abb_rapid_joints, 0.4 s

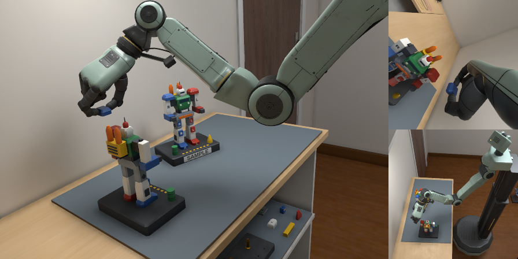R joints -18 32 99 27 -91 -69, 678 292 251, 48 1 -88, 2 100 2, 13, tips 23 34 129, 23 77 131, 8 54 76, -13 52 67. Torso joints 694. Base. Camera 7 724 476, 60 -71 -36, -78 -62 -8
MoveAbsJ [-18.5,31.8,99.4,26.7,-91.3,-69.3], vmax, fine, tool0;
g_MoveTo 12.8;
Set_thumb [22.6,33.7,128.9];
Set_index [23.5,77.1,130.8];
Set_middle [8.1,54.0,76.0];
Set_ring [-13.4,52.2,67.5];
Set_torso [693.7];
Set_base [0.0,0.0,0.0];

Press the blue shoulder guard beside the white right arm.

MoveAbsJ [-24.8,25.5,119.9,22.2,-102.7,-58.7], vmax, fine, tool0;
g_MoveTo 0.0;
Set_thumb [22.8,44.6,124.0];
Set_index [25.5,65.6,125.3];
Set_middle [8.1,54.0,75.4];
Set_ring [-13.4,51.6,67.4];
